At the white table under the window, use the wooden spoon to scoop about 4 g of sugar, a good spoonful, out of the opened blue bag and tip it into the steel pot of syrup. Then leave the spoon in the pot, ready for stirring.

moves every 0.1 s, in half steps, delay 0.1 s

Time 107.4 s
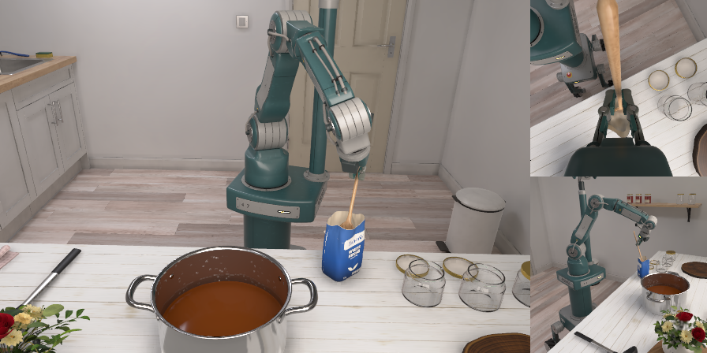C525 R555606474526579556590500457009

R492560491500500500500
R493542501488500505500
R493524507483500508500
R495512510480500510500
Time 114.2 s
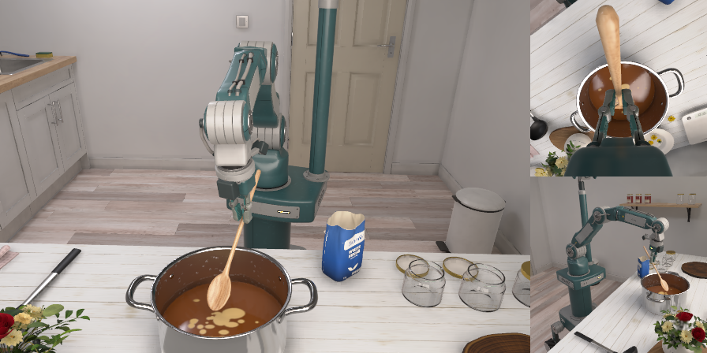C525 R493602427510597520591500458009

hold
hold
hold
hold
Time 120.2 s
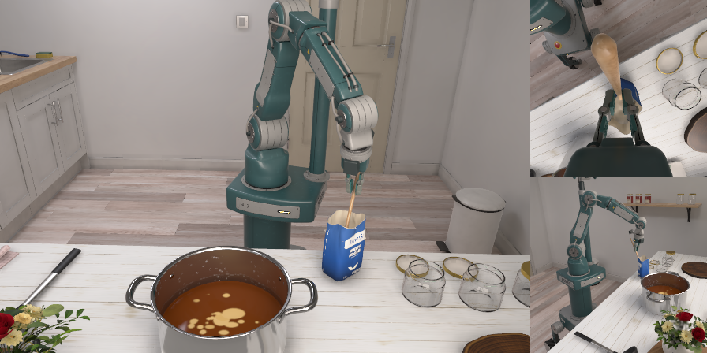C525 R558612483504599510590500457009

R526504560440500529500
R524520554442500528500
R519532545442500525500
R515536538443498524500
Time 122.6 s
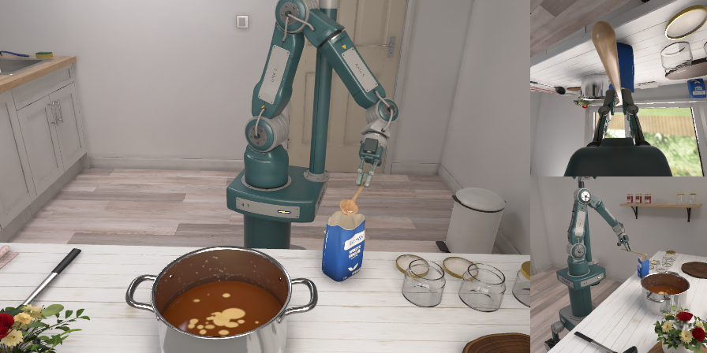C525 R566618498470572437591500458008

R497488503505500488500
R496480501510500475500
R497474500512500468500
R496474498513502467500
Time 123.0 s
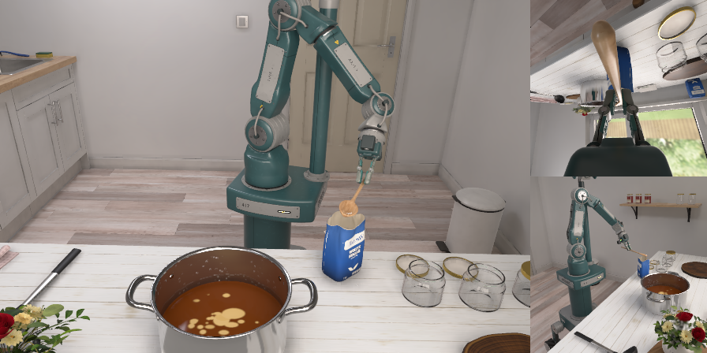C525 R566615498482579442590489457008

R495472497515502465500
R493470493518504466500
R492466488523504469500
R491464487527504470500
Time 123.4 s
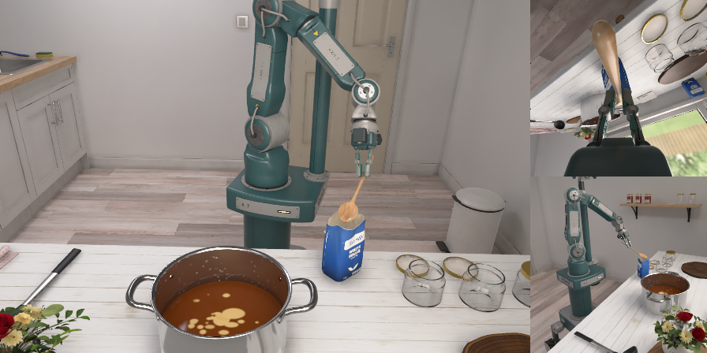C525 R564609496502589454584473452008

R488464481529506472500
R487464477533504476500
R486466475535502479500
R486470472535502479500
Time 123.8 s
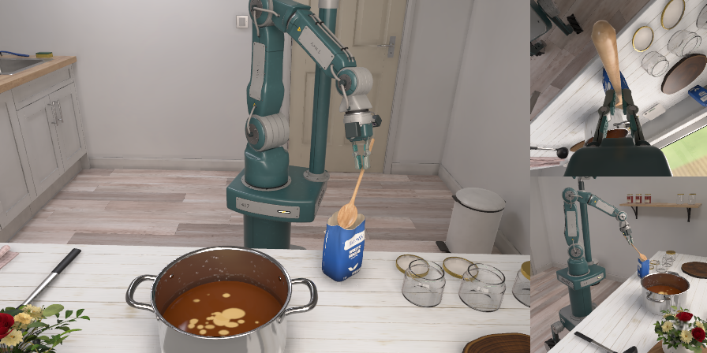C525 R562602492518595476577471443008

R485476468537502481500
R482480465537500481500
R482488465535500482500
R482496465536500484500
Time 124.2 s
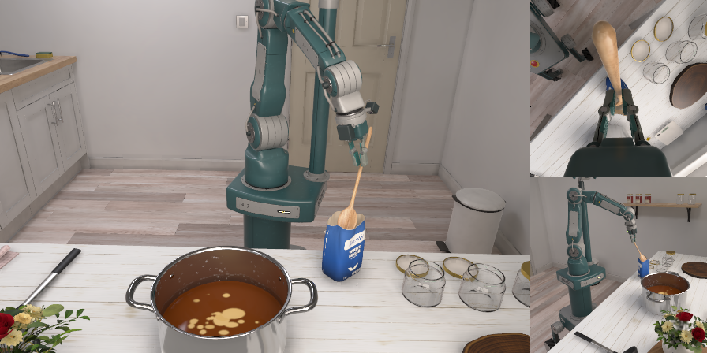C525 R559598484532595502572477435008

R482508465535500485500
R482520468532500485500
R485538471528500486500
R486554472520500490500
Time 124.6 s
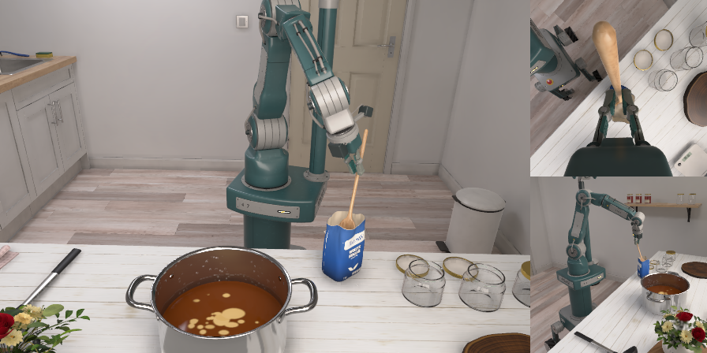C525 R555603476543587525570486430008

R488560484
R491554492499500501500
R493538501488500505500
R495522507483500508500
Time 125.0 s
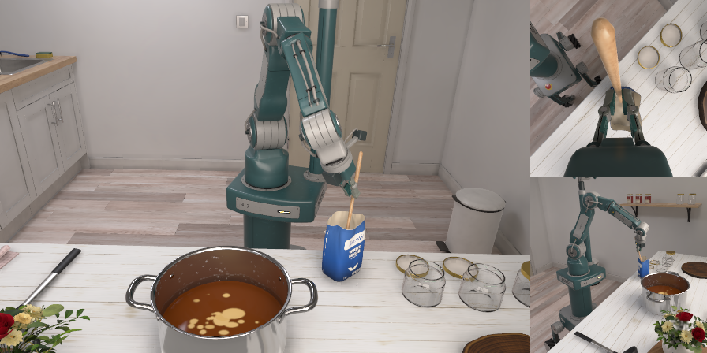C525 R554615474542587525571485431009

R497512511480500510500
R498506513478500511500
R504490523474500513500
R514476533469500514500
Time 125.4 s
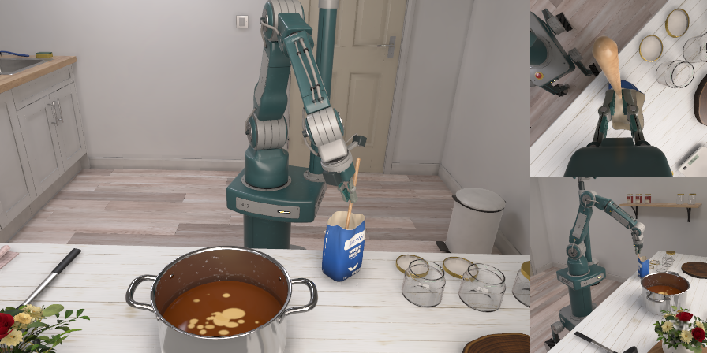C525 R554616476536593511572480433009

R519470542464500516500
R521474548461500519500
R521484548458500522500
R521496545458500519500
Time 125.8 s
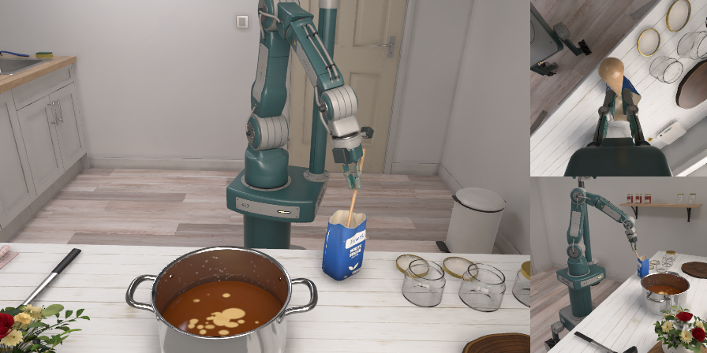C525 R558612486521596483575473440008

R518506538461500516500
R514512533465500515500
R513516529468500515500
R511518525469500514500
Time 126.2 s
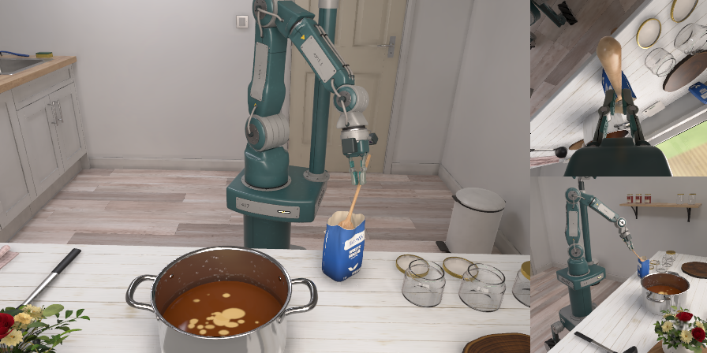C525 R562615493509590457579467449008

R509520522469500514500
R507522520468500515500
R506522519464500516500
R505514514465500515500
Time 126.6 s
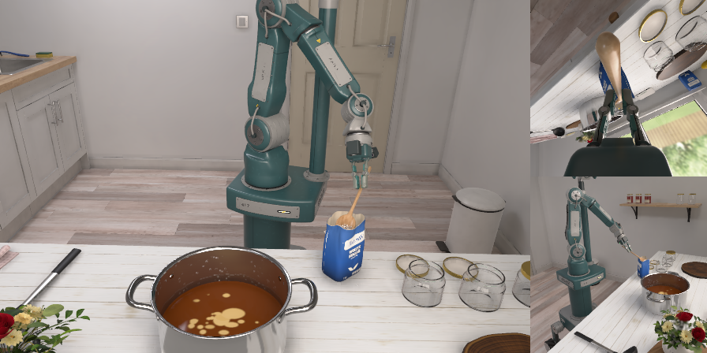C525 R564620497499577436583465457008

R504502510471500513500
R501492504477500510500
R500482503481500506500
R500482503488500505500
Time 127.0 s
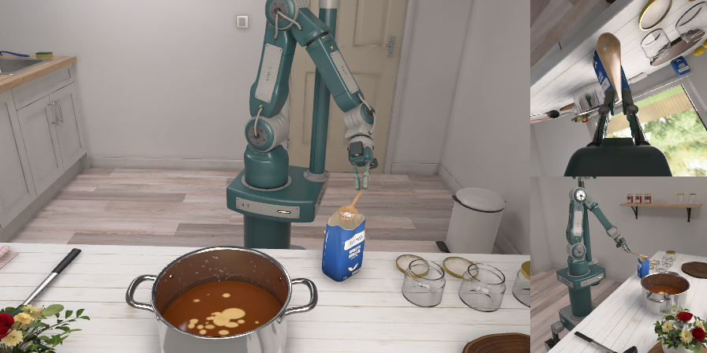C525 R565619498494564423586464464008

R499490501494500503500
hold
hold
hold
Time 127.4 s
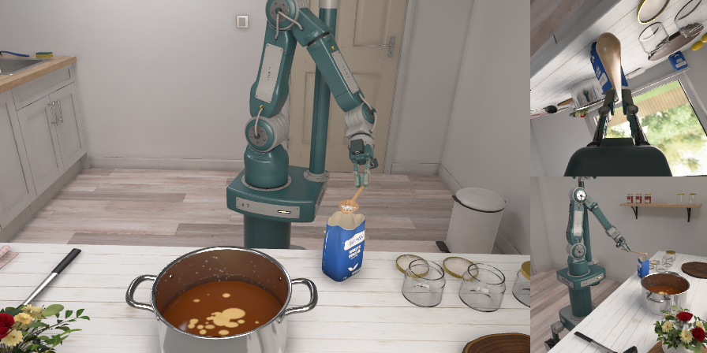C525 R565618498494561421587464465008

hold
R493490493
R486484481
R478476469500502497500
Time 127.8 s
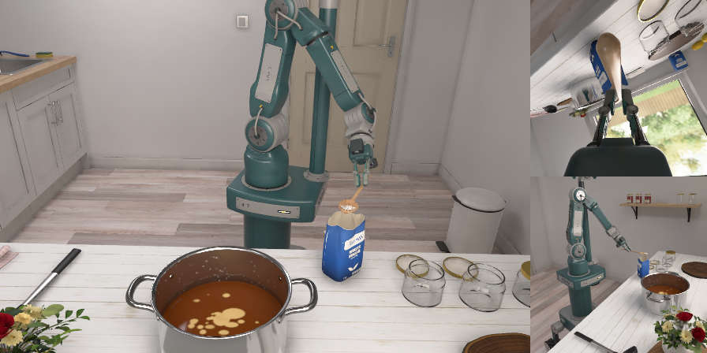C525 R563616495494562422587464465008

R475470460
R470466454500502497500
R466464450500504497500
R463462447500504497500
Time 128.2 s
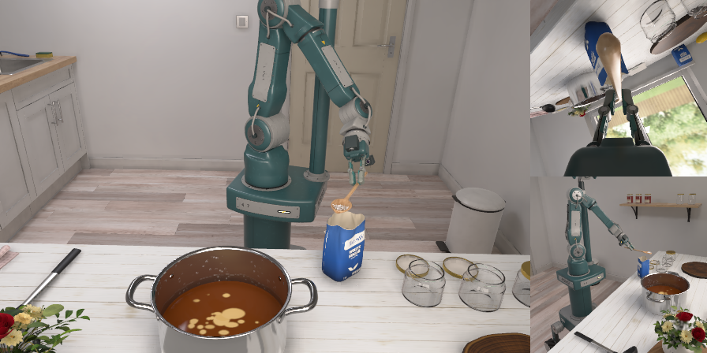C525 R558610486493562422585463463008

R464464444500504497500
R459468442500506497500
R455474441499510499500
R451482439499512499500
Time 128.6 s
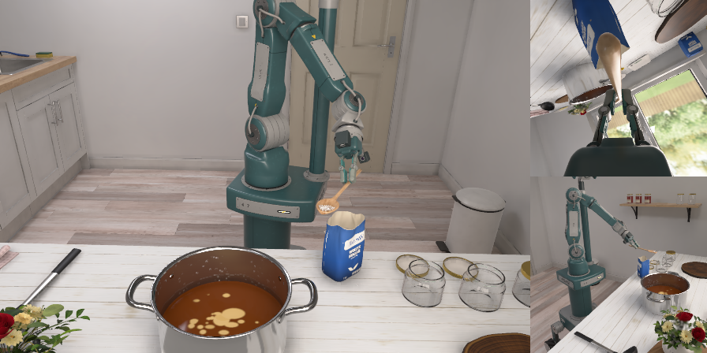C525 R549604473491563423582461459008

R448486439500514500500
R447490440499516501500
R447496440497518500500
R447500440496518501500
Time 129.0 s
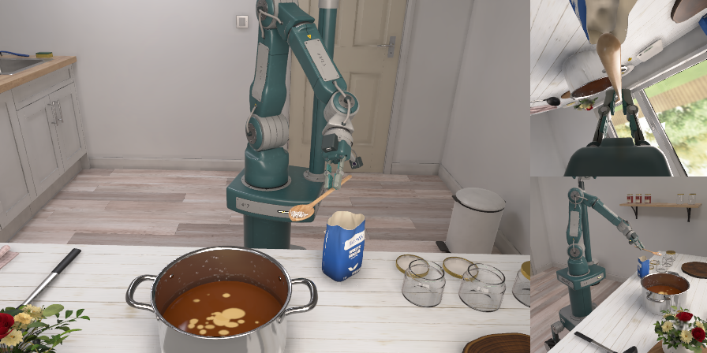C525 R538603459482563424577461450008

R445502442497520503500
R447506443499520501500
R447508443499518501500
R447506443497518503500
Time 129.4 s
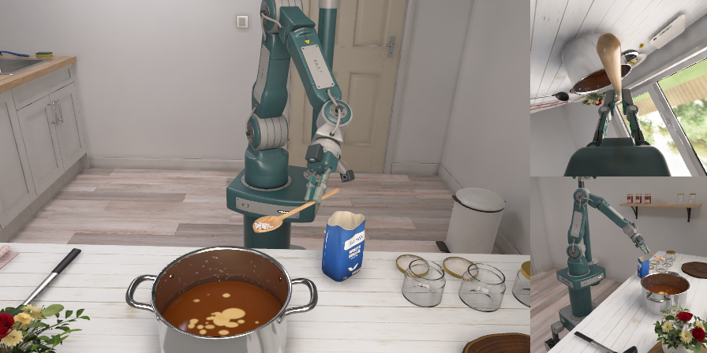C525 R526604446471562427570461440008

R447506443499518501500
R446506446500518500500
R449506449502518496500
R464506463508514488500
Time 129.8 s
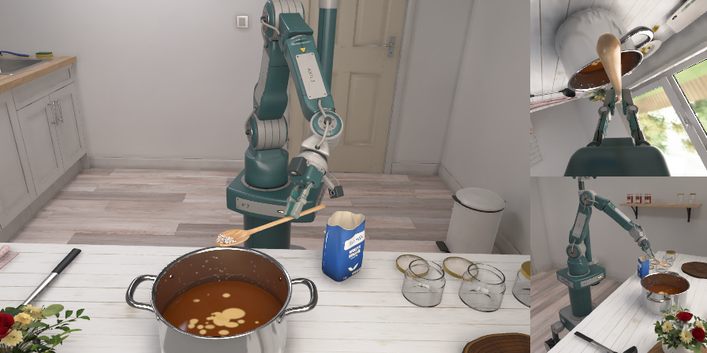C525 R513606432462563433559461429008

R477504477514508482500
R486500491517502480500
R492500497517500477500
R493498498518500478500
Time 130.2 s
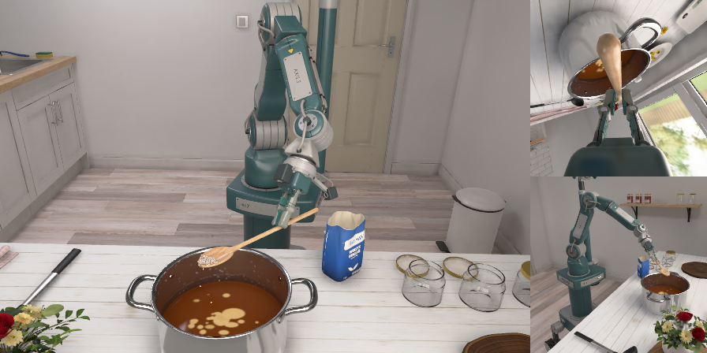C525 R511607430470575441552461424008

R492496497520500480500
R489494494520500480500
R485494492521498479500
R485492492521498479500
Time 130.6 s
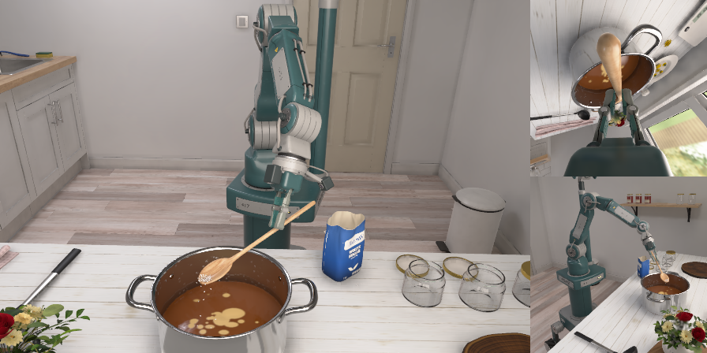C525 R509607428483587454547466418008

R484492491522498480500
R482490489521496481500
R480492486521496481500
R478496485522496483500
